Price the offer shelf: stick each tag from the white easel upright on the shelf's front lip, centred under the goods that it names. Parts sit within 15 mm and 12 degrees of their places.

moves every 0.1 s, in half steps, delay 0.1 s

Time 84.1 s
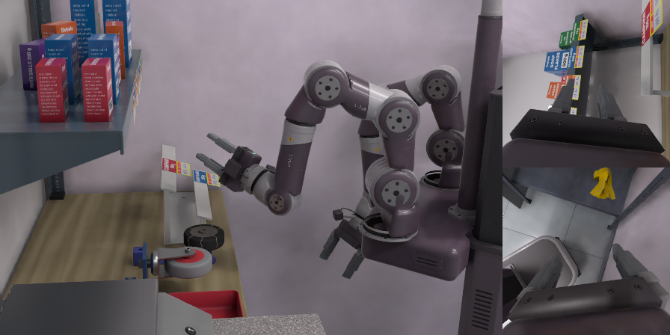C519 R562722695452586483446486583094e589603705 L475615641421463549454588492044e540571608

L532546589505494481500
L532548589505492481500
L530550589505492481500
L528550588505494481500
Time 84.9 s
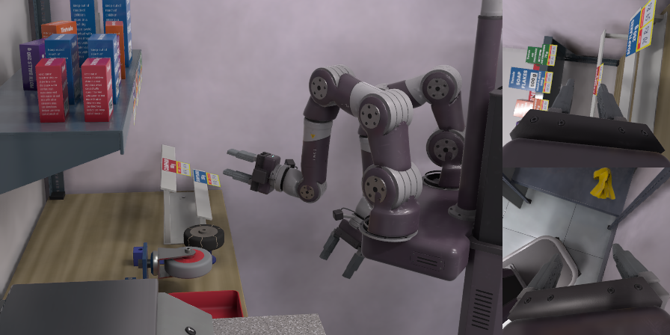C519 R562722695452586483446486583094e589603705 L488640682408486537484599497044e550581648

L519562584505494483500
L514564578504496485500
L509566573502498484500
L505558559501498488500
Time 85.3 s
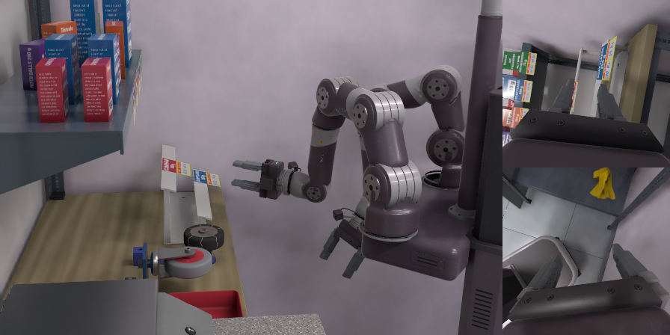C519 R562722695452586483446486583094e589603705 L491654700406497533496600500044e555592662

L500542539502500492500
L497526520
hold
hold
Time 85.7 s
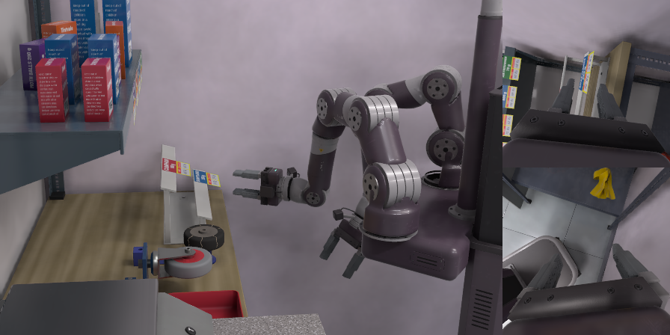C519 R562722695452586483446486583094e589603705 L490661706405499532500600501044e555597666

hold
hold
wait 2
L499498498
hold
